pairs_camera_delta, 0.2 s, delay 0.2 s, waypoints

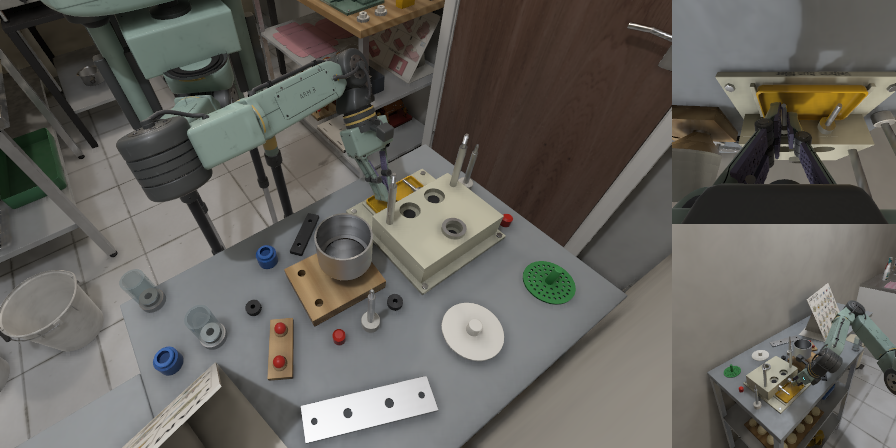R 103 -69 759, 35 87 34, 84 -46 30, 7. Base. Camera 609, -6 -62 -78

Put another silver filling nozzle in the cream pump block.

position x=+2 y=+3 z=-3 grip=-7
